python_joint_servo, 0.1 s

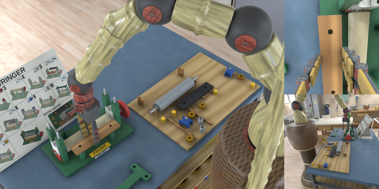R joints -29 36 32 79 0 33 122, 570 304 964, -1 0 -100, 100 -6 -1, 43. Torso joints 413. Base. Camera -245 782 2110, 52 -47 -71, -70 -71 -4
arm.servo_j([-0.509, 0.625, 0.563, 1.378, 0.006, 0.573, 2.132])
arm.gripper.move(0.043)
torso.move(0.413)
base.move(0.000, 0.000, 0.000)

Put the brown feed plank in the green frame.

arm.servo_j([-0.509, 0.632, 0.565, 1.375, 0.006, 0.567, 2.132])
arm.gripper.move(0.034)
